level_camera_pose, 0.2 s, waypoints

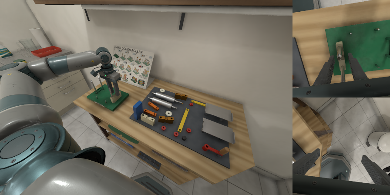R 559 361 9, 0 100 0, 29 0 -96, 128. L -222 458 518, 0 100 0, -88 0 48, 42. Base. Head 29 44. Camera 546, 0 70 72, 100 0 0
R640590252500600500529500404128 L444614379500600500412500548042 B500500500 E500500

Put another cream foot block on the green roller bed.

L445599379500600500407500537042
